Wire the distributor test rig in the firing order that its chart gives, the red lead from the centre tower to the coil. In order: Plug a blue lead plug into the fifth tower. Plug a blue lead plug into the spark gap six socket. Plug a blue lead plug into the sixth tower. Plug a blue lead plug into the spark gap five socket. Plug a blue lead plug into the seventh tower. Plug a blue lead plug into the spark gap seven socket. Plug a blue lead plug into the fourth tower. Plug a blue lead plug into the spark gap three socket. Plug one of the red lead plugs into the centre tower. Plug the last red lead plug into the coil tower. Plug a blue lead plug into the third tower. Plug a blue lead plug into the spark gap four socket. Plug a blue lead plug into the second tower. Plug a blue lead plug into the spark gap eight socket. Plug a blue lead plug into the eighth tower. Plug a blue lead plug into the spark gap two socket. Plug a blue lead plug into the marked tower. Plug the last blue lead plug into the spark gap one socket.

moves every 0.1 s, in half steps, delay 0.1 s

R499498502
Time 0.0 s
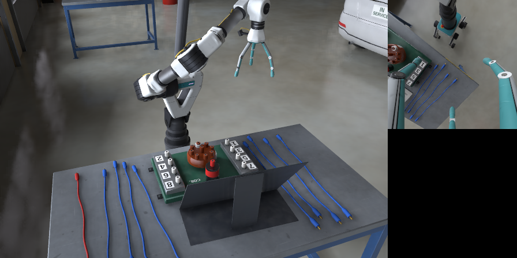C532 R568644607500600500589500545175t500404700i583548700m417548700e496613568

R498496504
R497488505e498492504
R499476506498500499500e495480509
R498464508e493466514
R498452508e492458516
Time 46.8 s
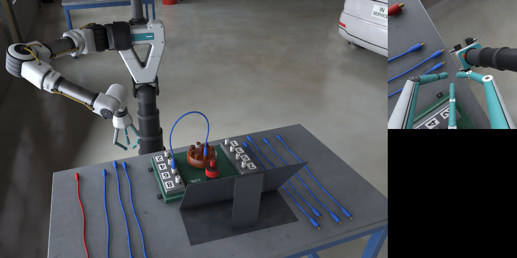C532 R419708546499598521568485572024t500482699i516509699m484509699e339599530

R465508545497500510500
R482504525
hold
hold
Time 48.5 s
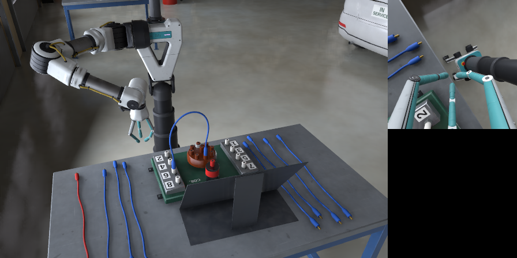C532 R440709561494598520569490572024t500482699i516509699m484509699e370599539

B495563500
B495567501
B494570501
B494572500
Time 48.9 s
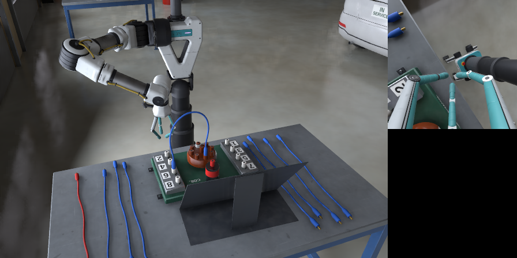C532 R462709568494598520568490572024t500482699i516509699m484509699e389599545

B494574500
B493575500
B493576500
B494576500
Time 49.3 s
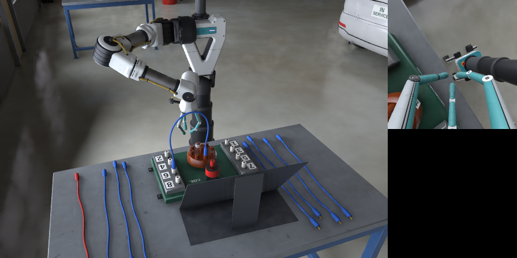C532 R495709578494598520568490572024t500482699i516509699m484509699e426599557

B494575500
B494574500
B494572500
B494569500
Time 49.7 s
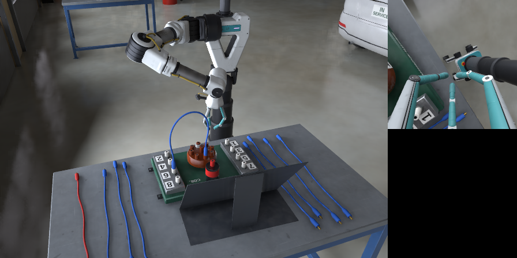C532 R522709586494598520568490572024t500482699i516509699m484509699e448599564

B494566501
B495562501
B496558500
B496554500
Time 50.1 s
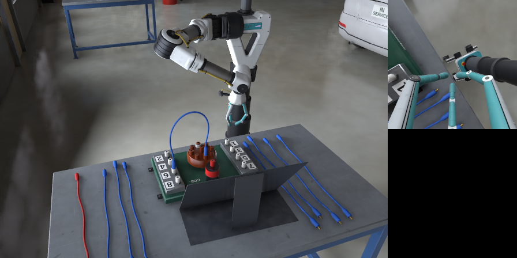C532 R549709594493598520568490572024t500482699i516509699m484509699e474599572

B496549500
B496543500
B497537500
B497531500
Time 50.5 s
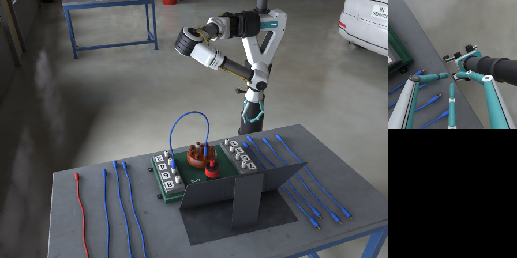C532 R569709601493598520568490572024t500482699i516509699m484509699e494599578

B498525500
B499518500
B499511500
hold
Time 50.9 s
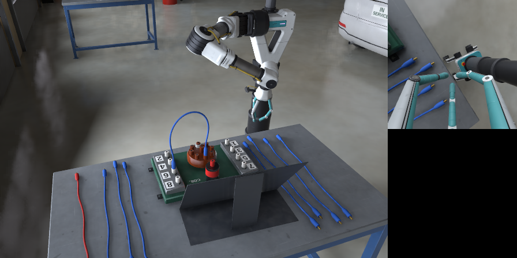C532 R580709604493598520568490572024t500482699i516509699m484509699e505599582

hold
hold
hold
hold
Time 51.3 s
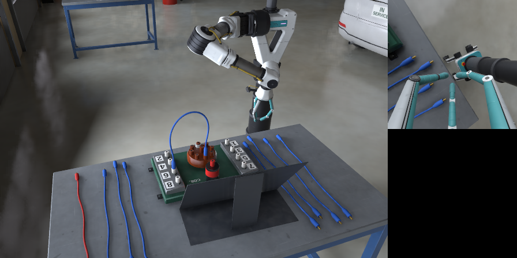C532 R580709604494598520568490572024t500482699i516509699m484509699e505599582

hold
hold
hold
hold
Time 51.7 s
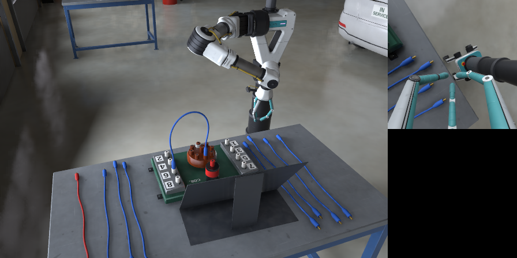C532 R580709604494598520568490572024t500482699i516509699m484509699e506599582

hold
R497502489504500502500
R490506472509498505500
R478512443520496509500
R468518420528494511500
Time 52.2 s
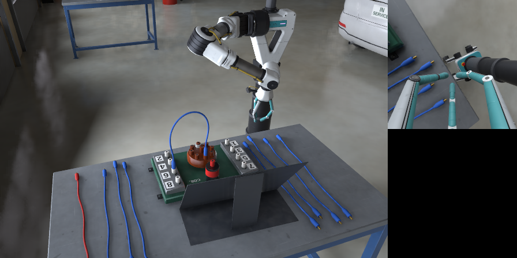C532 R580710602493597521568489572024t500482699i516509699m484509699e506599582

R459524402535492514500
R455528392538492513500
R455528388540492514500
R456530386540492514500
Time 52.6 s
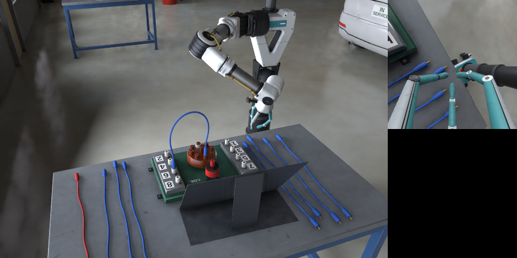C532 R573713589485591538567481572024t500482699i516509699m484509699e509604580

R456530391538492513500
R459528397536494512500
R467522417528496511500
R477514440519496508500
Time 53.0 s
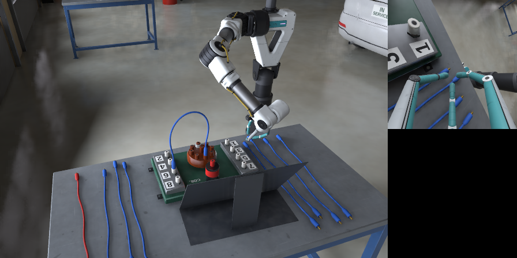C532 R565717571476578557566469569024t500482699i516509699m484509699e521613575

R487506468509496505500
hold
hold
R500498500
